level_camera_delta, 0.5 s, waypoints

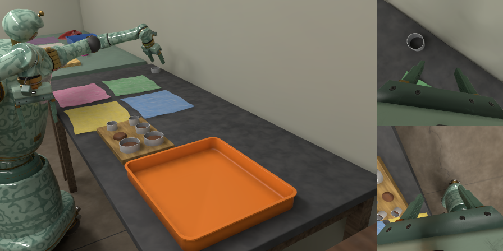R -502 442 1043, 0 100 -1, -88 0 -47, 86. L -204 505 2050, 27 88 38, 79 2 -62, 74. Base. Camera 606, -2 41 91, 100 4 0

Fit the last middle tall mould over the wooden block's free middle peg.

R500500500 L471537619503478496500 B500500500
